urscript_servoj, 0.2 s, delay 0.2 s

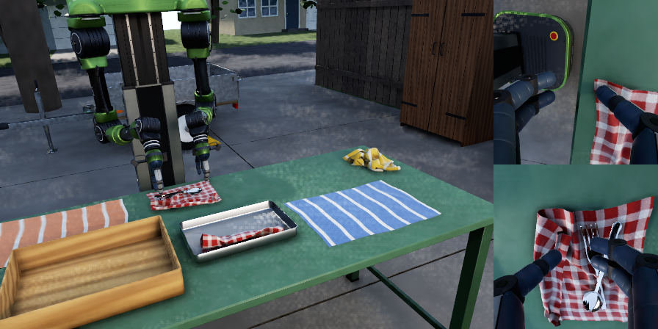R joints -24 -5 114 -19 -68 -154, 485 -84 63, 9 0 -100, -100 4 -9, 31, tips 0 -24 145, 12 24 146, -12 24 147. L joints -23 -21 123 -13 -72 -157, 348 126 21, -12 0 -99, 99 0 -12, 45, tips 0 32 145, 12 -30 147, -12 -30 147. Torso joints 638. Base. Camera 1791 -231 673, -86 33 -39, 38 92 -5
servoj([-0.4135, -0.0801, 1.9867, -0.3310, -1.1911, -2.6825]) # right
rq_move(192) # right
set_thumb([0.000, -0.024, 0.145]) # right
set_index([0.012, 0.024, 0.146]) # right
set_middle([-0.012, 0.024, 0.147]) # right
servoj([-0.3980, -0.3655, 2.1497, -0.2227, -1.2540, -2.7317]) # left
rq_move(164) # left
set_thumb([0.000, 0.032, 0.145]) # left
set_index([0.012, -0.030, 0.147]) # left
set_middle([-0.012, -0.030, 0.147]) # left
set_torso([0.638])
set_base([0.000, 0.000, 0.0000])

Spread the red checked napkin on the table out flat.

servoj([-0.4065, -0.0623, 1.9728, -0.3239, -1.2062, -2.6942]) # right
rq_move(195) # right
set_thumb([0.000, -0.024, 0.146]) # right
set_index([0.012, 0.022, 0.146]) # right
set_middle([-0.012, 0.023, 0.147]) # right
servoj([-0.3955, -0.3621, 2.1408, -0.2170, -1.2574, -2.7351]) # left
rq_move(160) # left
set_thumb([0.000, 0.034, 0.146]) # left
